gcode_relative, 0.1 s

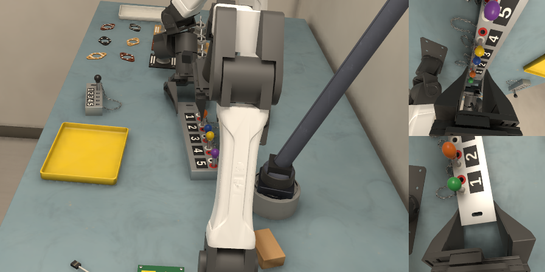R 223 -275 19, -19 55 -82, 95 32 -1, 60. L 156 -130 95, 14 -40 -91, 95 32 1, 33. Camera 65 788 649, 9 -83 -55, -98 -17 10

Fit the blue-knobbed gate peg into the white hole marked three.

T1 G91 G1 X0.0 Y0.0 Z0.0 A0.0 B0.0 C0.0 S55.1
T2 G91 G1 X0.7 Y-2.5 Z-5.0 A-0.2 B0.2 C0.0 S32.5
